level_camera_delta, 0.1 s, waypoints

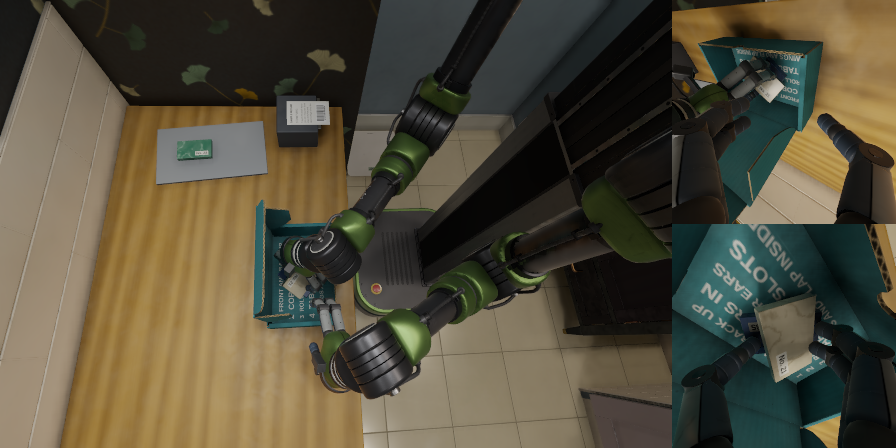R -33 780 147, -4 99 -14, 83 -4 -56, 56, tips 0 -35 145, 12 41 147, -12 35 146. L 10 677 26, -30 82 49, -10 48 -87, 75, tips 0 47 145, 12 -45 146, -12 -45 146. Base. Camera 1675, 6 94 33, 100 -7 0

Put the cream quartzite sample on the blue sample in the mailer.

R500503501501500501507t500495500i500501500m500504500 L499500500500500500501t500500500i500500500m500500500 B500500500
